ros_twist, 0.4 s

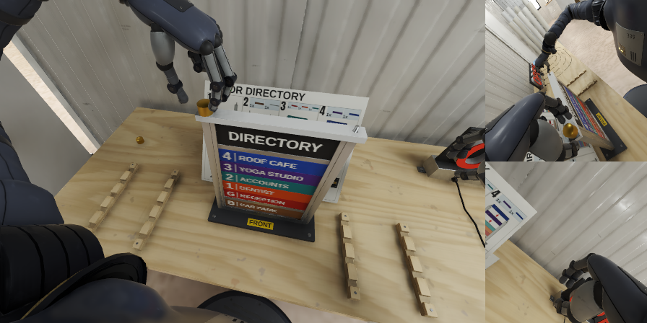R 526 -266 234, 41 -3 -91, 90 20 39, 24, tips 15 27 124, 24 66 125, 7 67 125, -10 40 67, -21 39 59. L 350 201 368, 0 -1 -100, -16 99 -1, 36, tips 15 -21 124, 24 -72 126, 6 -73 125, -10 -40 66, -21 -39 60. Base. Head 23 50. Camera 121 30 542, 59 25 -76, 39 -92 0

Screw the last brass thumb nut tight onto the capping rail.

right_twist: {linear: {x: 0.000, y: 0.000, z: 0.000}, angular: {x: 0.00, y: 0.00, z: 0.00}}
right_gripper: {position: 0.024}
right_thumb: {thumb_x: 0.000, thumb_y: 0.000, thumb_z: 0.000}
right_index: {index_x: 0.000, index_y: 0.000, index_z: 0.000}
right_middle: {middle_x: 0.000, middle_y: 0.000, middle_z: 0.000}
right_ring: {ring_x: 0.000, ring_y: 0.000, ring_z: 0.000}
right_little: {little_x: 0.000, little_y: 0.000, little_z: 0.000}
left_twist: {linear: {x: 0.004, y: 0.139, z: 0.053}, angular: {x: 0.02, y: -0.23, z: 0.29}}
left_gripper: {position: 0.036}
left_thumb: {thumb_x: 0.000, thumb_y: 0.000, thumb_z: 0.000}
left_index: {index_x: 0.000, index_y: 0.000, index_z: 0.000}
left_middle: {middle_x: 0.000, middle_y: 0.000, middle_z: 0.000}
left_ring: {ring_x: 0.000, ring_y: 0.000, ring_z: 0.000}
left_little: {little_x: 0.000, little_y: 0.000, little_z: 0.000}
cmd_vel: {linear: {x: 0.000, y: 0.000}, angular: {z: 0.000}}
head: {pan: 0.00, tilt: 0.00}
